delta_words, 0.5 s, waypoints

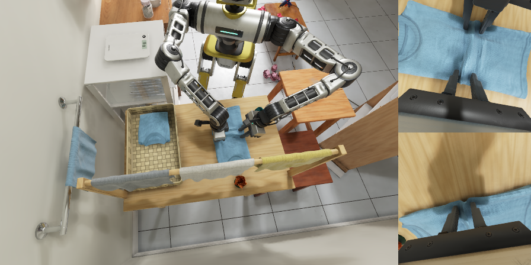R 88 868 347, 6 100 0, -12 1 99, 28. L 209 866 364, -42 91 -6, -13 0 99, 27. Base. Camera 885, 0 92 39, 100 0 0

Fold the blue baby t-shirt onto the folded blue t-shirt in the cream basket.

R right 1 down 2 near 8 tipaway 0 close 18 L right 2 down 2 near 8 tipaway 0 close 17 B500500500
